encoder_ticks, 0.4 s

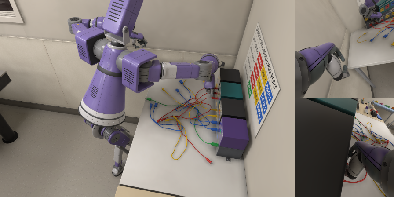R joints 103 43 -105 68 -99 98 10, 506 -386 32, 23 -18 -96, -91 -39 -14, 3, tips 15 34 106, 19 59 108, 6 45 63, -10 43 56. L joints 109 81 -92 133 71 -41 22, 428 188 188, 14 -12 -98, -77 60 -19, 7, tips 17 -31 106, 18 -63 108, 6 -43 74, -10 -40 66. Torso joints 464. Base. Camera -578 -823 1041, 52 50 -69, 67 -74 -3
3219,2537,859,2820,918,3168,2157,3,15,34,106,19,59,108,6,45,63,-10,43,56,3289,2972,1004,3565,2856,1580,2296,7,17,-31,106,18,-63,108,6,-43,74,-10,-40,66,464,0,0,2048

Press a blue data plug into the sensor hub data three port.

3305,2519,804,2921,988,3271,2250,8,16,31,106,18,64,108,6,43,73,-10,41,64,3287,2971,1003,3564,2855,1582,2296,7,17,-31,106,18,-63,108,6,-44,75,-10,-40,66,465,0,0,2048
